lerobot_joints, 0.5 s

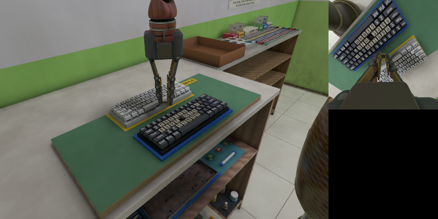R joints -37 20 33 93 0 34 -115, 473 334 83, 0 0 -100, 47 88 0, 14. Torso joints 257. Camera 45 595 364, 72 -43 -54, -53 -85 -3
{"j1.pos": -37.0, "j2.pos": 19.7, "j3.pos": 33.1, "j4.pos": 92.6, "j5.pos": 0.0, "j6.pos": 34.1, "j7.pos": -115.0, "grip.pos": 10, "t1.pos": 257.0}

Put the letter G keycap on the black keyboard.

{"j1.pos": -40.8, "j2.pos": 13.3, "j3.pos": 35.3, "j4.pos": 99.9, "j5.pos": 0.1, "j6.pos": 31.3, "j7.pos": -70.5, "grip.pos": 10, "t1.pos": 256.9}
